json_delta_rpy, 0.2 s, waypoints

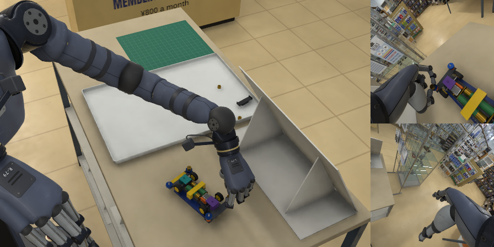R 472 -189 468, 0 0 -100, 100 0 0, 96, tips 15 -12 123, 21 106 124, 4 106 125, -13 107 122, -28 104 102. L 603 265 44, 0 0 -100, -75 66 0, 0, tips 9 -36 106, 27 -56 107, 6 -44 73, -10 -42 64, -22 -40 59. Base. Camera 789 -417 1010, -30 65 -70, 91 42 0

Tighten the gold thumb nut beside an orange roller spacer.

{"right": {"position": {"x": 0.3, "y": 0.0, "z": 0.0}, "thumb": {"thumb_x": 0.0, "thumb_y": 0.1, "thumb_z": 0.0}}, "left": {"position": {"x": 0.6, "y": 0.2, "z": -0.1}, "grip": 0.03, "thumb": {"thumb_x": 1.5, "thumb_y": 3.0, "thumb_z": 0.0}, "index": {"index_x": -1.1, "index_y": -4.6, "index_z": 0.1}, "middle": {"middle_x": -0.1, "middle_y": 0.0, "middle_z": -0.8}, "ring": {"ring_x": 0.0, "ring_y": -0.2, "ring_z": -0.8}, "little": {"little_x": 0.2, "little_y": 0.0, "little_z": 0.1}}, "base": {"forward": 0.1, "left": 0.2, "turn_left": 0.0}}
